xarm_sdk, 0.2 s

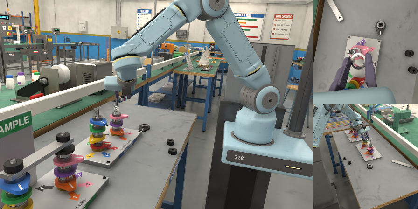R 236 -481 186, -60 -22 -77, -34 94 0, 32. Camera 1038 -144 404, -93 -26 -27, -28 96 6
arm.set_servo_cartesian([236.3, -481.5, 186.0, 180.0, -39.7, -160.2])
arm.set_gripper_position(381)

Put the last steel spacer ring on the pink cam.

arm.set_servo_cartesian([225.1, -507.4, 193.0, 180.1, -39.9, -160.1])
arm.set_gripper_position(264)
